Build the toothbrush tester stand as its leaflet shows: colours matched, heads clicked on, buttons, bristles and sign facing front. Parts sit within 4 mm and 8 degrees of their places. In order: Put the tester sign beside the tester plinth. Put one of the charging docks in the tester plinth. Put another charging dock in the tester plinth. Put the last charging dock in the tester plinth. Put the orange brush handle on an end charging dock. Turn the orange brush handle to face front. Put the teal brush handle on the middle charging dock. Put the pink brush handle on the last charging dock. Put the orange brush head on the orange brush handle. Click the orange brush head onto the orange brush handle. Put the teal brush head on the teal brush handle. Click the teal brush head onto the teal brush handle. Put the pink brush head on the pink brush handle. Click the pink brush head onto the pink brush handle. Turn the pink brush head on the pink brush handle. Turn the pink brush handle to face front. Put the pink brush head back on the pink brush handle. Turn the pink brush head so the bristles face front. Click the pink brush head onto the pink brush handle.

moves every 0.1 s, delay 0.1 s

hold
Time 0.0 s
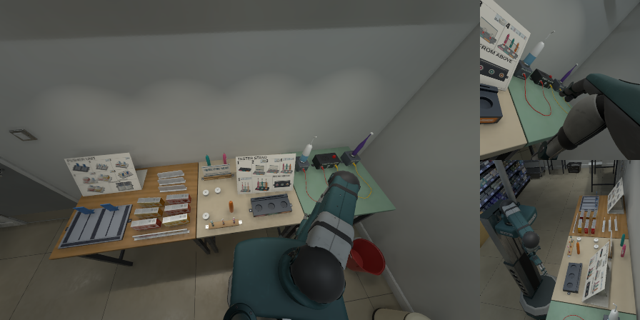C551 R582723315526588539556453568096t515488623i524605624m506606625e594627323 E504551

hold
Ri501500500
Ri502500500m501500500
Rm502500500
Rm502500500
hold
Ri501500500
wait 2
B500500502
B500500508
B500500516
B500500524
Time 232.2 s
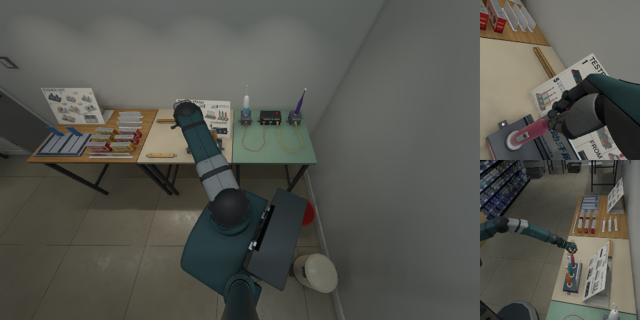C557 R404703445499600501456499590000t515539624i524550624m505557625e452596358 E436557

R499509499500496497500
R500509499500496497500
hold
R500509499499499499500
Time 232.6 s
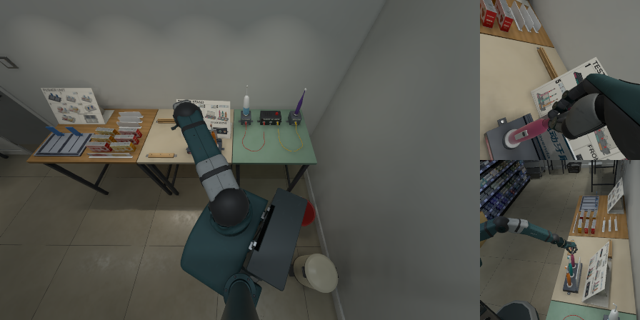C557 R404703445503600503451499587000t515540623i523550624m504557625e452596358 E436557

Rt501518493m501486493
hold
R500508499m501488494
R500504499
R500500498t500513495i499496498m500490495
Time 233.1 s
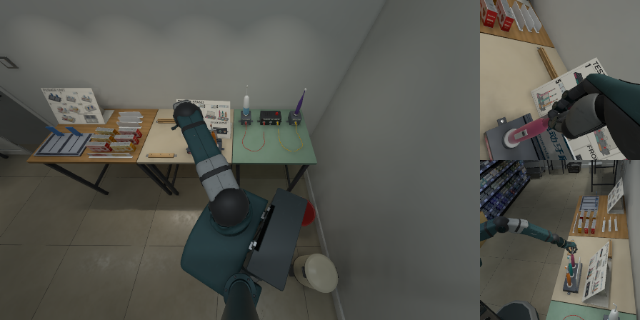C557 R404703445503600503451499587000t516540623i524550625m505557626e451596358 E436557

R499500499t500504498i499498499m500496498
Rt500498500i500501500m500500499
Rt500496500i500503500m500503500
Rt500495500i500505500m500505500
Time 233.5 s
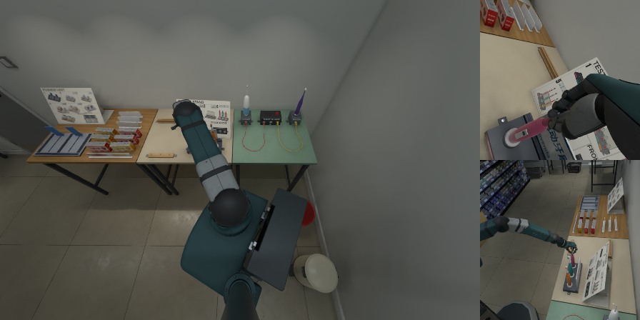C557 R405702444503600502450500587001t516539623i524551625m505558626e452595358 E436557

Rt500486501i501516501m500513500
Rt500488501i500518501m501511500
Ri500513501m501506500
Ri499505500
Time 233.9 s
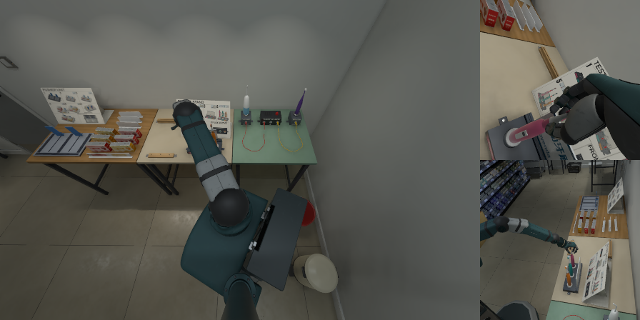C557 R404703444503600502450500587024t516528624i525565625m505569625e452596357 E436557

hold
Rm500499500
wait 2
R501499500499503502500
R501499500498505503500
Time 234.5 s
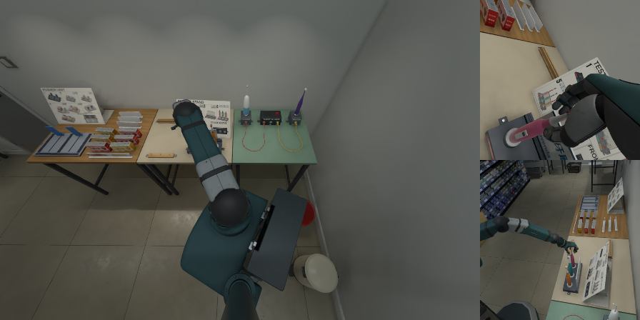C557 R404703444503600502450500587030t515525624i524570625m506570625e452596358 E436557

R501499500498507504500
R502499500498508505500
R502499500498508505500
R502499500498508505500
